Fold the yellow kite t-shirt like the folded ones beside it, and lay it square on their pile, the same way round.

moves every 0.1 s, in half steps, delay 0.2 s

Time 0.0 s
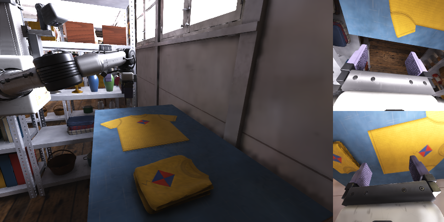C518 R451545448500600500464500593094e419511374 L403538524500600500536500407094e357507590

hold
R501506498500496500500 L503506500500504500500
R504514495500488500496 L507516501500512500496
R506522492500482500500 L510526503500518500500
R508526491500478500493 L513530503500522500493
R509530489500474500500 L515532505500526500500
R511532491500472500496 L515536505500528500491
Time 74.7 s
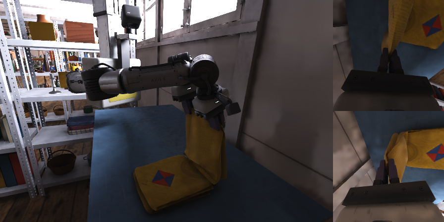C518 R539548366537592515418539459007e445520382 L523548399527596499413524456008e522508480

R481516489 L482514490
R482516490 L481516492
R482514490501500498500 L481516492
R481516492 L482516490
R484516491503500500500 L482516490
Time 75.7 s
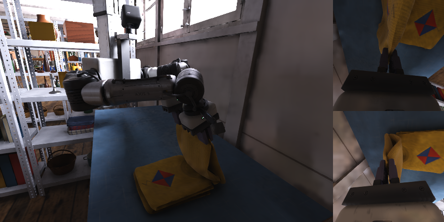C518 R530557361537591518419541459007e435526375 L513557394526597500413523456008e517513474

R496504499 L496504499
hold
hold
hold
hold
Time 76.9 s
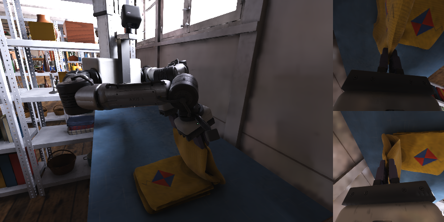C518 R527560359538590519419543459007e432528373 L510560392525597500413522456008e515514473

R478522489501500498500 L479522490
R479522490501500498500 L479520490500500503500
R478522489503500497500 L478522489
R478522489 L478522489
R479522487500500497500 L479520490
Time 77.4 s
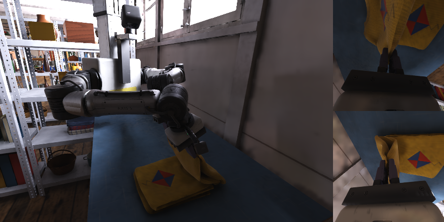C518 R521566356540589520420545460007e425531370 L504566389523597500413521456008e511518469

R481520489501500496500 L479520490
R479520490 L481522489499500502500
R478522489 L479522487
R479522490501500498500 L478522489499502502500
R481520489503500497500 L481520492
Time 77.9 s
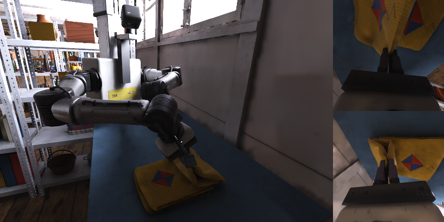C518 R515572353542588521421547460007e418535368 L499572387523597500413520455008e507522467

R487514494 L488512495
hold
L501500498
hold
hold
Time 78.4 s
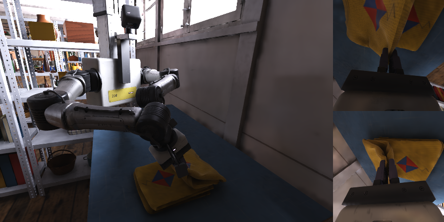C518 R512575352543587522422549460007e414538366 L495575385522598499412520456008e504525465

hold
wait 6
R503500500 L502500501
R504500501 L504500501 B499499500
R507500504 L506500502 B498497500
R509500505 L507500504 B498496499
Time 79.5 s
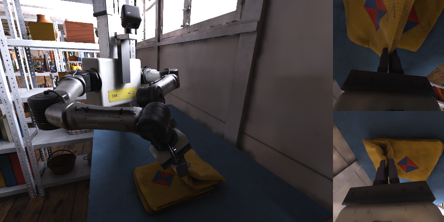C518 R512575352543587522422549460007e415538367 L496575385522598499412520456008e504525465

R513500503 L512500505 B497494499
R519498506 L518500507 B496493499
R521500510 L519500508500498500500 B495492499
R521500510 L521500510 B495491499
R525500511 L523500509e516492509 B494490498
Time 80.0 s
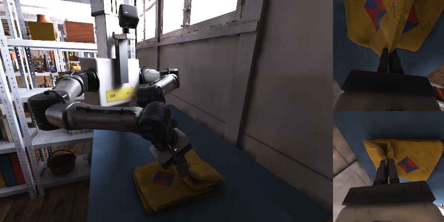C518 R513575352543587522422549461007e415538366 L496575385522598499412520456008e504525465

R528498511 L528500511 B493489498
R528500513500498500500 L529500512 B493488498
R531502513 L531500513 B493487498
R534500513e534490513 L532498512 B492487498
R535498514e535490514 L532500514500498500500 B492486498
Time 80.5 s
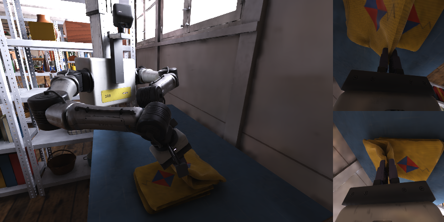C518 R512575352543587522422549461007e415538367 L496575385522598499412520456008e503524465

R535500517 L533502517 B492485498
R537500515 L535500514 B492485498
R537500515498498499500 L537500515 B491485498
R537500515 L537500515 B491486498
R535500517 L535500517 B492485497
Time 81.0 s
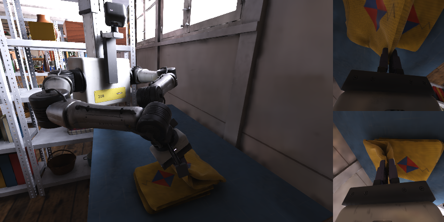C518 R513575352543587522422548461007e415537367 L496575385522598499413519456008e501523465

R535500517 L534500516500498500500 B493485497
R535498511500500500500 L535498511 B492486498
R532500514 L531500513 B492487498
R531502519 L530502517 B493487498
R531500513 L528500513 B493488498
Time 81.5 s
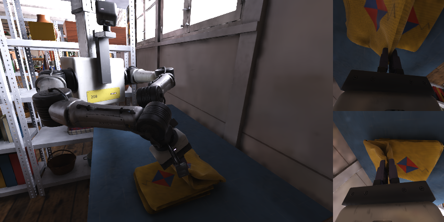C518 R512575351543587522422549461007e416537370 L496575385522598499413519455008e498524466

R529498509 L529498509e514494512 B494489499
R525500511500498500500 L525500511e511492509 B495490499
R523500509 L522498511 B495491499
R519498508 L519498508500498500500 B495492498
R515500507 L515500507 B496493499
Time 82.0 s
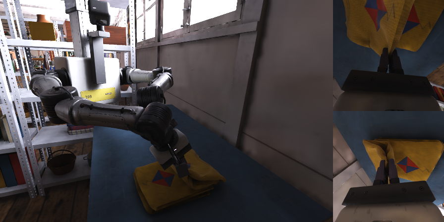C518 R513575352543587522422549460007e418536375 L496575385522598499412520456008e495523466

R513500506 L512502505 B497494499
R512500505 L510500503 B498495499
R507500504
L502500501 B499499500
R502500501 L502500501
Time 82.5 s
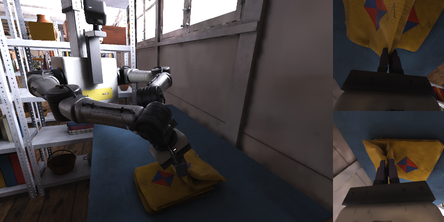C518 R512575351543587522422549461007e419535378 L495575385522598499413520455008e493523466

hold
hold
hold
hold
hold
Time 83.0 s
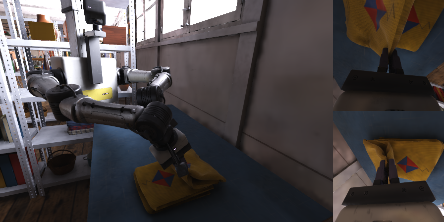C518 R512575352543587522422549461007e419535379 L496575385522598499413520455008e493523466

hold
R494506498 L494506498501500498500
R487514494 L487512494504500495500
R484518491501500498500 L484518491502500494500
R484516491 L482516490502500494500
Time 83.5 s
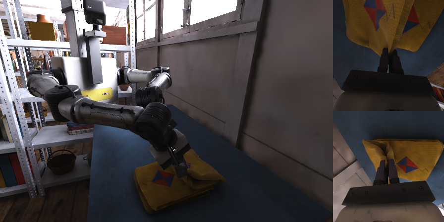C518 R512576352543587522422549461007e418536378 L495576385523597500413521456008e493523466

R485514493501500498500 L485516493504500493500
R485516493501500498500 L485514493505500494500
R484516491 L484516491505500494500
R484516491501500498500 L485516493505500494500
R485514493 L482516493504500493500
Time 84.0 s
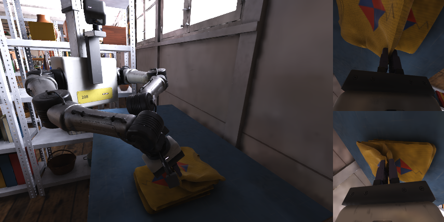C518 R507581349544587523423550461007e413539373 L491580382528596504414527456008e488525461

R484516491501500498500 L485516493504500493500
R484514491 L484516491504500493500
R484514491500500497500 L484514491505500494500
R485514493501500496500 L484514491505500494500
R482516493 L485514493504500493500
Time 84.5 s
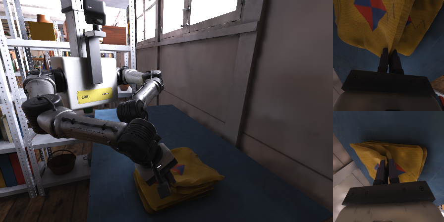C518 R503584347545586523423551461007e408542369 L486585380534594507416534457008e483528457

R484516491 L484516491504500493500
R485514493501500498500 L484516491505500494500
R484514491 L484516491506500492500
R482516490501500498500 L484514491505500491500
R482516493503500497500 L482514493505500491500
